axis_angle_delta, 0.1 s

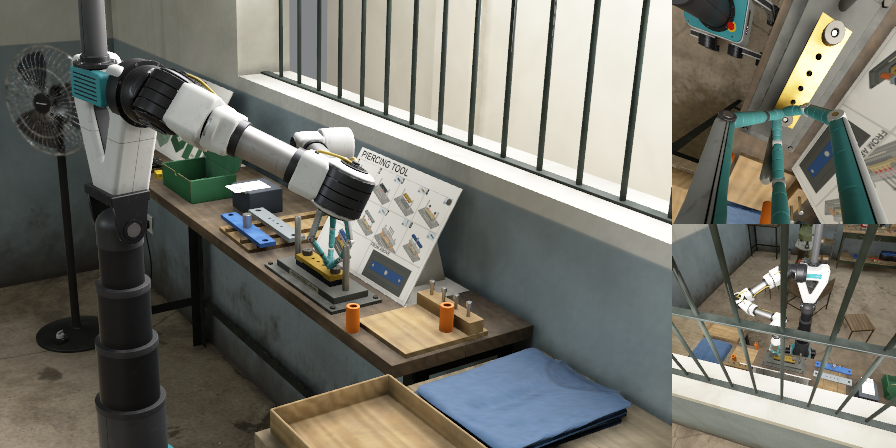R 433 -212 74, -3 2 -100, 98 -20 -3, 1, tips 0 -4 196, 7 1 197, -7 -8 195. Base. Camera -883 -1799 916, 60 72 -34, 77 -64 1

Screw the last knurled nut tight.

position: 0.1 -0.1 0.0; rotation: -0.61 -0.70 -0.38 0.1; gripper: 0.4; thumb: 0.0 0.7 -0.3; index: -1.5 -0.5 -0.7; middle: 1.7 0.3 -0.5
base: 0.0 0.0 0.0
